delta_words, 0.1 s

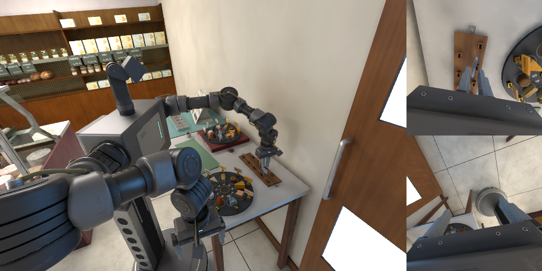R -55 525 293, 0 100 0, -95 0 -30, 110. L 291 711 837, 0 100 0, -96 0 -28, 17. Base. Camera 1667, -5 50 87, 100 9 0

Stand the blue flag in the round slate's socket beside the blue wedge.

R right 0 tipaway 0 L down 5 near 1 B500500500
